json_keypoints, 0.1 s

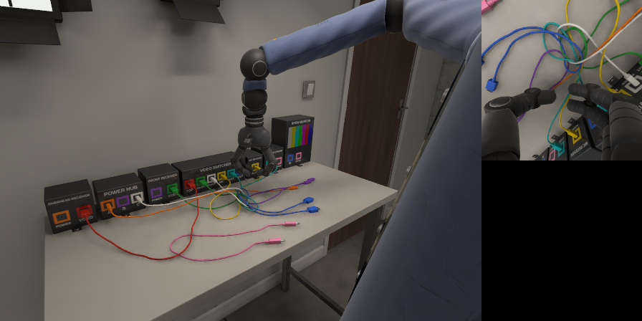R 732 -277 84, 6 -7 -100, 85 52 2, 18, tips 0 -21 158, 15 20 160, -15 20 160. Base. Camera 82 250 423, 77 -55 -33, -58 -81 0
{"arm": {"points": [724.7, -268.4, 203.2, 715.8, -286.6, 83.4, 748.0, -266.8, 84.0], "thumb": [0.0, -20.6, 158.4], "index": [15.2, 19.6, 160.0], "middle": [-15.2, 19.8, 160.0]}, "base": [0.0, 0.0, 0.000]}

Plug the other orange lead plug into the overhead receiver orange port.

{"arm": {"points": [715.0, -334.2, 202.5, 703.3, -352.3, 82.9, 738.3, -337.4, 83.3], "thumb": [0.0, -21.1, 158.4], "index": [15.2, 19.4, 160.4], "middle": [-15.2, 20.2, 159.7]}}
